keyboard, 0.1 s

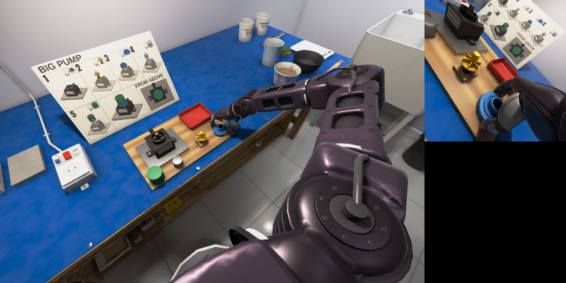R 34 556 481, 0 100 -2, -83 1 56, 49, tips 13 10 105, 20 72 105, 6 71 105, -9 36 47, -19 35 43. Base. Camera 580, 0 80 60, 100 0 0

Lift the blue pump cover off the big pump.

> r1 x13 thumb 0 -11 1 index 0 6 0 middle 0 7 1
